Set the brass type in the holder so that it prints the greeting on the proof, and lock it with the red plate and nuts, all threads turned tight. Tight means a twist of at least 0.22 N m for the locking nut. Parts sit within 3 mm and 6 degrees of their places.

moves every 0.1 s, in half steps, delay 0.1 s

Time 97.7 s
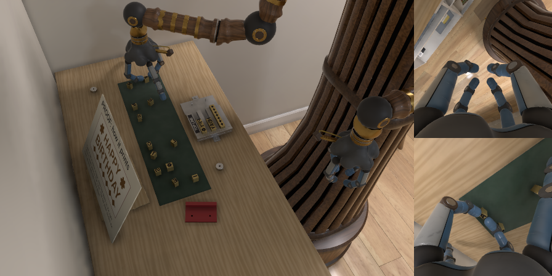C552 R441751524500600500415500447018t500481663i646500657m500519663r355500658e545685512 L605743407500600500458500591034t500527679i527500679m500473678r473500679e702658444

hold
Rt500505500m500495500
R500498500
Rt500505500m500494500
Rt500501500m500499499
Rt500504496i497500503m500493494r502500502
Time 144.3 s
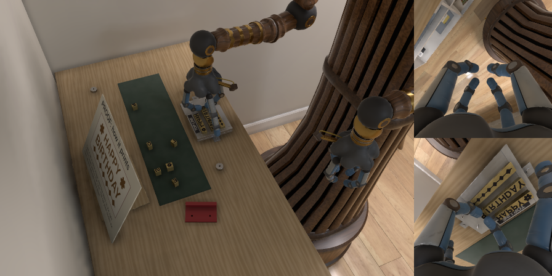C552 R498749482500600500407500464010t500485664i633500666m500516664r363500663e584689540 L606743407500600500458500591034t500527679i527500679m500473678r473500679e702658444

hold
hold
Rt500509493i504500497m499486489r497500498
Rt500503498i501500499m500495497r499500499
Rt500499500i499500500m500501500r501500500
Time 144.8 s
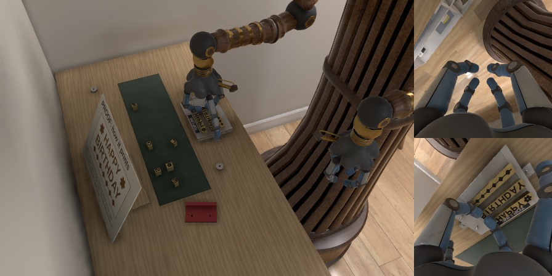C552 R498749482500600500407500464011t500486663i635500665m500516664r362500662e584689540 L606743407500600500458500591034t500527679i527500679m500473678r473500679e702658444

Rt500498500
Rt500497500i499500501m500502500r501500501
Rt500496501m500503500
Rt500494501i503500499m500505500r497500499
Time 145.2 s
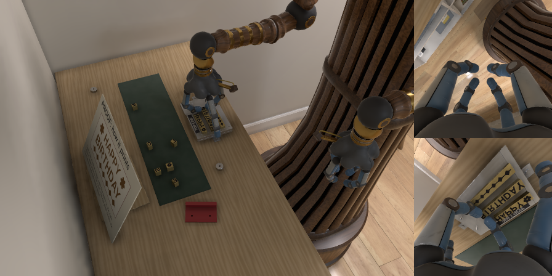C552 R498749481500600500407500464014t500484662i634500666m500518664r363500663e584689540 L606743407500600500458500591034t500527679i527500679m500473678r473500679e702658444

Rt500494501i505500497m500503499
Rt500494501i506500496r493500496
Rt500495502i507500495r495500497
R501498501t500495503r495500497
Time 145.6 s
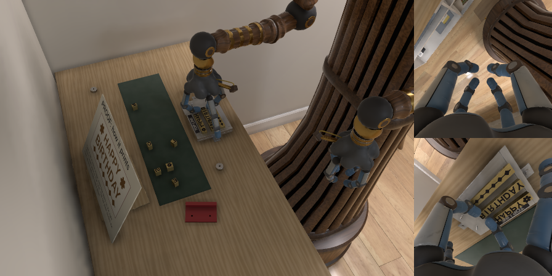C552 R498749481500600500407500464021t500480661i639500663m500521663r358500660e584689540 L606743407500600500458500591034t500527679i527500679m500473678r473500679e702658444

R501488501i505500496
R500474497500502500500i504500497
R490462478500516500500t500501500
R478460450500532500500t500503499
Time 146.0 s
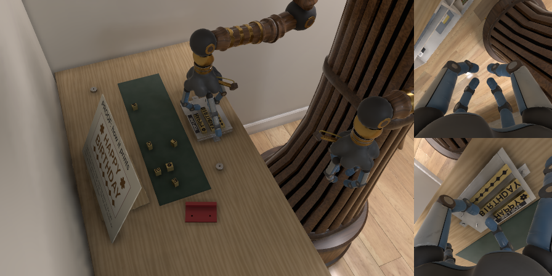C552 R498746481500600500406500466025t500476664i646500658m500521663r354500658e583689539 L606743407500600500458500591034t500527679i527500679m500473678r473500679e702658444

R464472415500550500500t500503499
R454490393501564499500
R449498383500570500500
R449498381500572500500t500501500
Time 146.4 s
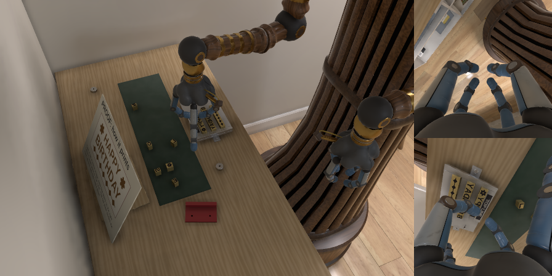C552 R489741461501600500400501507022t500479663i646500657m500521663r354500658e573690525 L606743407500600500458500591034t500527679i527500679m500473678r473500679e702658444

R449498381499572501500
R451496382499572501500
R454498390499568501500
R460502401497560503500
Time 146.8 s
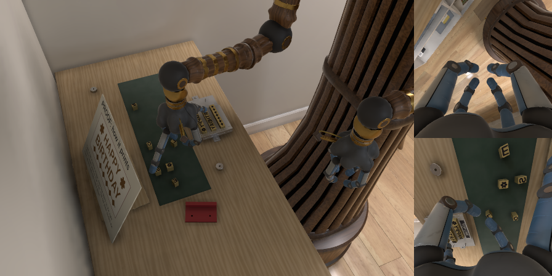C552 R477741432501600501423500563021t500480663i646500657m500521663r354500658e554685500 L605743407500600500458500591034t500527679i527500679m500473678r473500679e702658444

R471510433497542503500
R484516464497524503500
R495512487
hold
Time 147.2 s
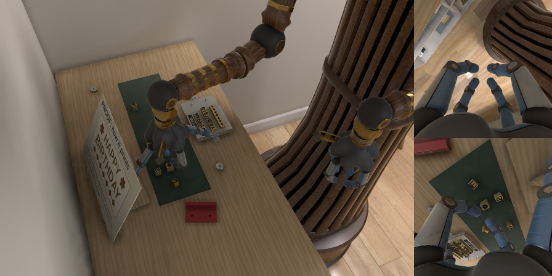C552 R472744421500600501438500579021t500480663i646500657m500521663r354500658e549681492 L605743407500600500458500591034t500527679i527500679m500473678r473500679e702658444

hold
R502500504500500500500
hold
R500502500
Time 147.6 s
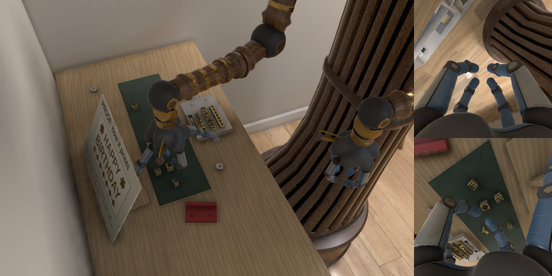C552 R473744422500600500438500579021t500480663i646500657m500521663r354500658e549681492 L606743407500600500458500591034t500527679i527500679m500473678r473500679e702658444

R496516496500498500500
R493528493500496500500
R494530497
R497522500
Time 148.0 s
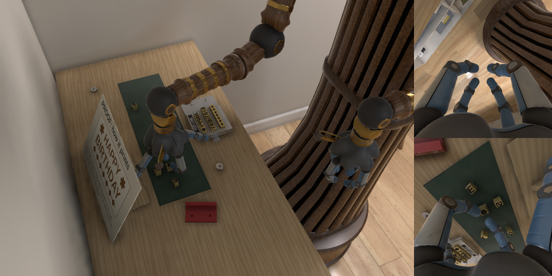C552 R471748420500600501437500578021t500480663i646500657m500521663r354500658e548681491 L606743407500600500458500591034t500527679i527500679m500473678r473500679e702658444

R500512500
R501502501
hold
hold
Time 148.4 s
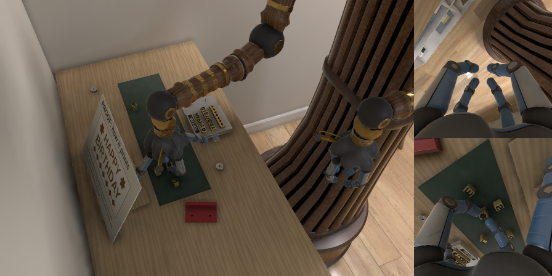C552 R471751420500600501437500578021t500480663i646500657m500521663r354500658e548681491 L606743407500600500458500591034t500527679i527500679m500473678r473500679e702658444

Rt500503500m500497500
Rt500505500m500495500
Rt500505500m500495500
Rt500501500m500494500
Rt500502498m500497497
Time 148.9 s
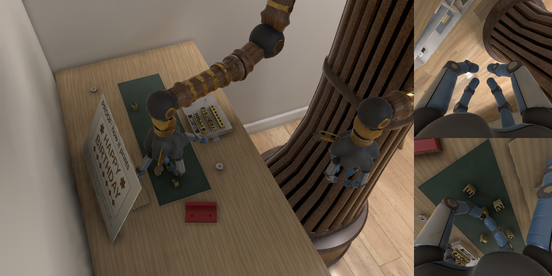C552 R471751420500600500437500578014t500484663i646500657m500517664r354500658e548681491 L605743407500600500458500591034t500527679i527500679m500473678r473500679e702658444

Rt500506495i496500504m500491492r505500504
Rt500511492i493500506m500486488r508500506
Rt500512492i493500506m500484488r508500506
R501496501i492500506r508500506
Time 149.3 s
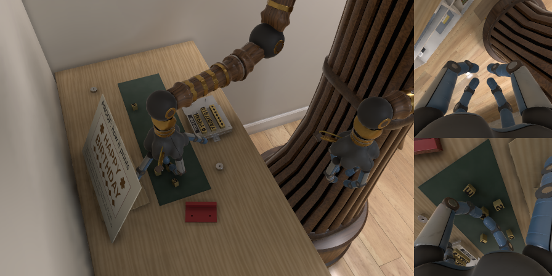C552 R471751420500600500437500578011t500485663i642500661m500515662r360500662e548681491 L606743407500600500458500591034t500527679i527500679m500473678r473500679e702658444

R501478501t500511491i492500506r508500506
R502458507499498501500t500511491i492500506r508500505
R510446528500484500500i492500505r508500505
R518448554500468500500i492500505r508500505
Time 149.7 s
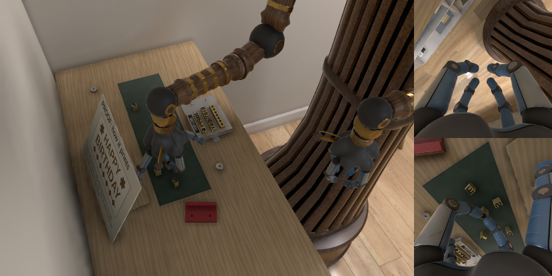C552 R471745421499600500435500576011t500485663i633500668m500516663r370500669e549682493 L605743407500600500458500591034t500527679i527500679m500473678r473500679e702658444

R527466584499450499500i493500504r508500505
R533488603501438499500i492500504r509500505
R536498612501434499500r508500504
R535500610501434499500i494500503r506500503
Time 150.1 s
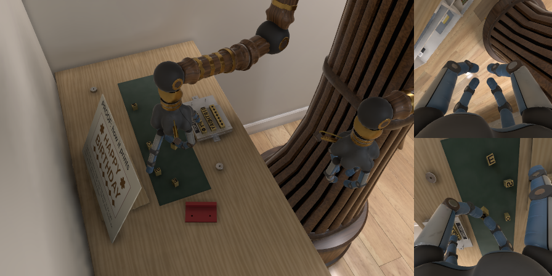C552 R476739437499600499414500551011t500485663i624500673m500516663r378500674e556686504 L606743407500600500458500591034t500527679i527500679m500473678r473500679e702658444

R535502610501434499500i494500503r504500502
R535502610501434499500
R535502610503434500500
R535506605503438500500
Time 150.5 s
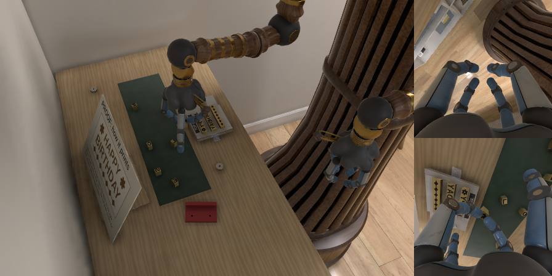C552 R485739463499600499400499496011t500485663i617500677m500516663r384500677e571690524 L605743407500600500458500591034t500527679i527500679m500473678r473500679e702658444

R528520582501452499500
R518532554501468499500
R508532527503484500500
R503524508
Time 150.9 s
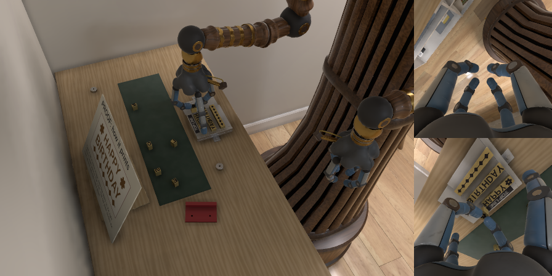C552 R490743478500600499406499465011t500485663i616500677m500516663r384500677e578690531 L606743407500600500458500591034t500527679i527500679m500473678r473500679e702658444

R503512500
hold
R501500501
hold
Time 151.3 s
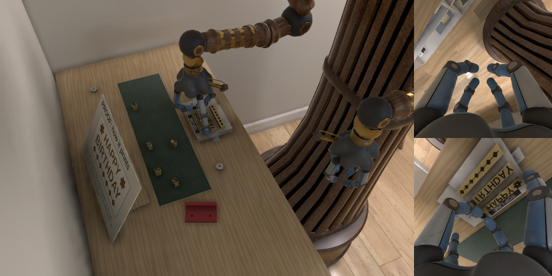C552 R490746479500600500407500464011t500485663i616500677m500516663r384500677e579690532 L606743407500600500458500591034t500527679i527500679m500473678r473500679e702658444

hold
R500498500
hold
R500498500
R500498500
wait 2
Rt500512490i504500497m499484488r496500497
Rr495500497
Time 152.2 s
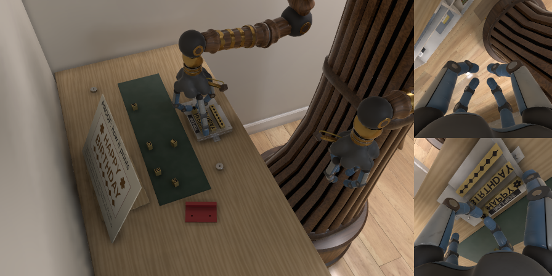C552 R490746479500600500407500464011t500485663i616500677m500516663r384500677e579690532 L605743407500600500458500591034t500527679i527500679m500473678r473500679e702658444

Ri506500496r494500496
Ri508500495r492500496
Ri509500495m499483487r492500495
Ri509500495r492500495
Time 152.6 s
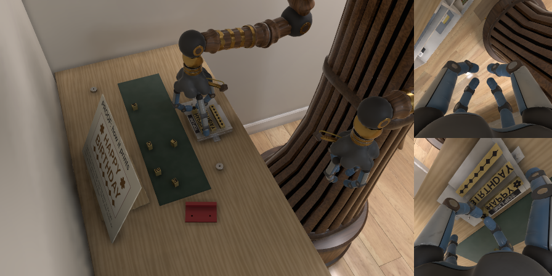C552 R490746479500600500407500464011t500485663i624500672m500516663r376500673e579690532 L605743407500600500458500591034t500527679i527500679m500473678r473500679e702658444

Ri508500495r494500496
Ri506500495r493500495
hold
hold
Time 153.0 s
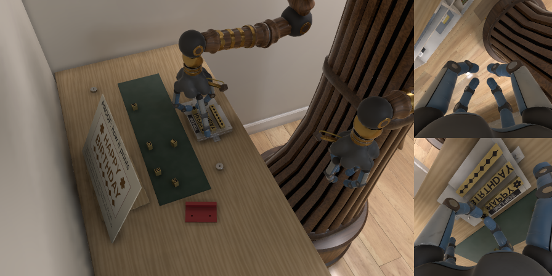C552 R490746479500600500407500464011t500485663i632500666m500516663r368500667e579690532 L605743407500600500458500591034t500527679i527500679m500473678r473500679e702658444

hold
hold
hold
R501500501
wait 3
R504502498
R504506496
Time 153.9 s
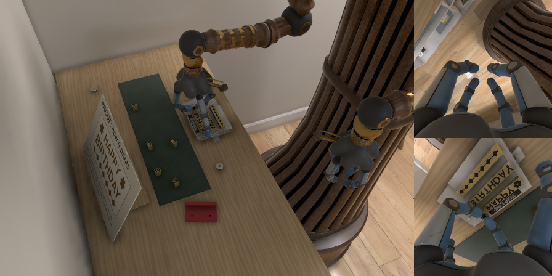C552 R490746479500600500407500464011t500485663i634500665m500516663r366500665e579690532 L605743407500600500458500591034t500527679i527500679m500473678r473500679e702658444

R504504496
hold
hold
hold
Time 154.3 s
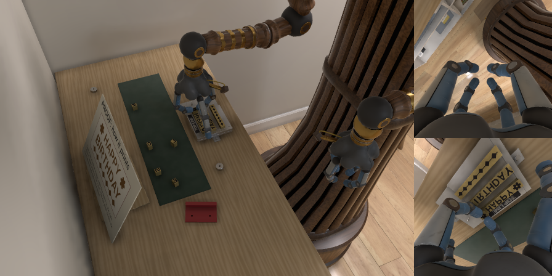C552 R490747478500600500407500464011t500485663i634500665m500516663r366500665e579690532 L605743407500600500458500591034t500527679i527500679m500473678r473500679e702658444

R501506501
R503514500
R503510497
R504504496
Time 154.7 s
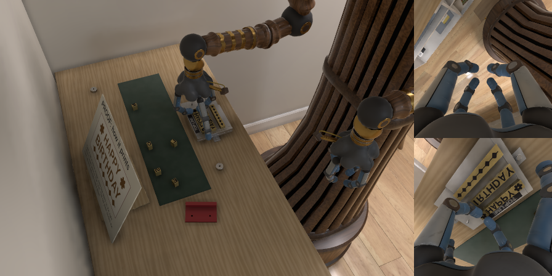C552 R490749478500600500407500464011t500485663i634500665m500516663r366500665e579690532 L605743407500600500458500591034t500527679i527500679m500473678r473500679e702658444

R504502496
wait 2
Rt500506496i503500498m500491494r497500498
Rt500499500i500501500m500499500r501500500
Ri499500500m500501500r501500500
R503500500t500498500i499500501m500502500r501500501
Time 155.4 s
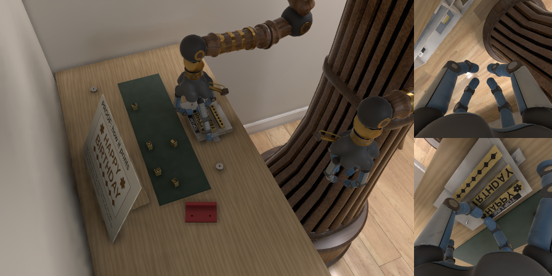C552 R491749478500600500407500464011t500486663i635500664m500516664r365500665e579690532 L605743407500600500458500591034t500527679i527500679m500473678r473500679e702658444

Rt500497500m500503500
Ri501500500r499500500
Rt500497501i501500499r499500499
hold
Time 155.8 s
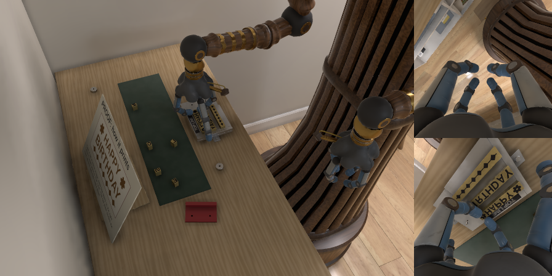C552 R491749478500600500407500464015t500484661i635500665m500519664r366500665e579690532 L606743407500600500458500591034t500527679i527500679m500473678r473500679e702658444

R501492501t500497502
R501480501
R500464500t500499501i503500499r497500498
R500448500t500501500i506500497m500499500
